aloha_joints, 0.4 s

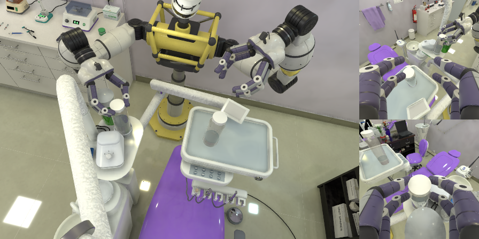R joints 90 26 -36 81 82 -90 87, 861 -144 1313, 47 66 -59, 81 -58 -1, 49, tips 30 -36 234, 29 39 234, -29 46 234, -29 -43 234. L joints 110 38 -38 78 -87 101 -88, 736 316 1507, 56 -58 -59, -73 -68 -2, 89, tips 29 58 234, 29 -57 234, -29 -57 234, -29 58 234. Torso joints 491. Camera 1407 196 2167, -55 -5 -84, -22 97 9
[1.922, 0.659, -0.668, 1.355, -1.511, 1.763, -1.536, 0.44, 0.029, 0.058, 0.234, 0.029, -0.057, 0.234, -0.029, -0.057, 0.234, -0.029, 0.058, 0.234, 1.575, 0.453, -0.620, 1.420, 1.438, -1.564, 1.520, 0.25, 0.030, -0.036, 0.234, 0.029, 0.039, 0.234, -0.029, 0.046, 0.234, -0.029, -0.043, 0.234, 0.491]

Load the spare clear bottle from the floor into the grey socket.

[1.922, 0.659, -0.668, 1.354, -1.510, 1.762, -1.537, 0.44, 0.029, 0.058, 0.234, 0.029, -0.058, 0.234, -0.029, -0.057, 0.234, -0.029, 0.057, 0.234, 1.574, 0.453, -0.621, 1.421, 1.437, -1.565, 1.520, 0.26, 0.030, -0.038, 0.233, 0.029, 0.041, 0.234, -0.029, 0.048, 0.234, -0.029, -0.045, 0.234, 0.491]
